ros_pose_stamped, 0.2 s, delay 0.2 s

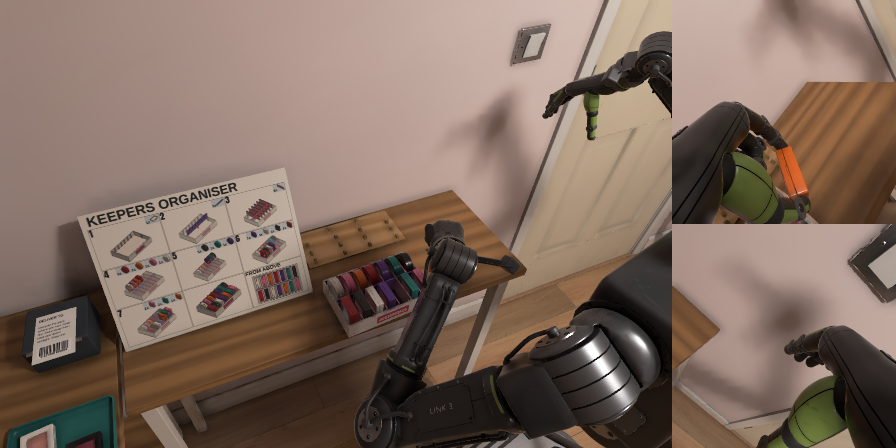R 450 -333 1077, 0 0 -100, 100 0 0, 96, tips 15 -12 123, 21 106 124, 4 106 125, -13 107 122, -28 104 102. L 402 59 905, 24 -21 -95, -70 64 -31, 33, tips 16 -13 124, 15 -77 125, 7 -45 63, -10 -42 56, -22 -41 51. Base. Camera -24 613 1621, 61 -39 -69, -54 -84 -1
right_pose: {position: {x: 0.4503, y: -0.3331, z: 1.0772}, orientation: {x: -0.707, y: -0.707, z: 0.000, w: 0.001}}
right_gripper: {position: 0.0960}
right_thumb: {thumb_x: 0.0149, thumb_y: -0.0119, thumb_z: 0.1231}
right_index: {index_x: 0.0211, index_y: 0.1056, index_z: 0.1242}
right_middle: {middle_x: 0.0039, middle_y: 0.1062, middle_z: 0.1253}
right_ring: {ring_x: -0.0126, ring_y: 0.1067, ring_z: 0.1216}
right_little: {little_x: -0.0282, little_y: 0.1043, little_z: 0.1022}
left_pose: {position: {x: 0.4018, y: 0.0589, z: 0.9046}, orientation: {x: -0.398, y: 0.903, z: -0.145, w: 0.068}}
left_gripper: {position: 0.0326}
left_thumb: {thumb_x: 0.0158, thumb_y: -0.0133, thumb_z: 0.1243}
left_index: {index_x: 0.0153, index_y: -0.0768, index_z: 0.1254}
left_middle: {middle_x: 0.0066, middle_y: -0.0449, middle_z: 0.0629}
left_ring: {ring_x: -0.0101, ring_y: -0.0424, ring_z: 0.0562}
left_little: {little_x: -0.0217, little_y: -0.0415, little_z: 0.0510}
base: {forward: 0.0000, left: 0.0000, turn_left: 0.000}

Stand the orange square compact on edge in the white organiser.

right_pose: {position: {x: 0.4502, y: -0.3332, z: 1.0773}, orientation: {x: -0.707, y: -0.707, z: 0.000, w: 0.000}}
left_pose: {position: {x: 0.4110, y: 0.1001, z: 0.9111}, orientation: {x: -0.494, y: 0.853, z: -0.162, w: -0.037}}
left_gripper: {position: 0.0174}
left_thumb: {thumb_x: 0.0171, thumb_y: -0.0293, thumb_z: 0.1222}
left_index: {index_x: 0.0170, index_y: -0.0621, index_z: 0.1223}
left_middle: {middle_x: 0.0066, middle_y: -0.0450, middle_z: 0.0628}
left_ring: {ring_x: -0.0106, ring_y: -0.0419, ring_z: 0.0567}
left_little: {little_x: -0.0210, little_y: -0.0406, little_z: 0.0516}
base: {forward: 0.0000, left: -0.0001, turn_left: 0.000}
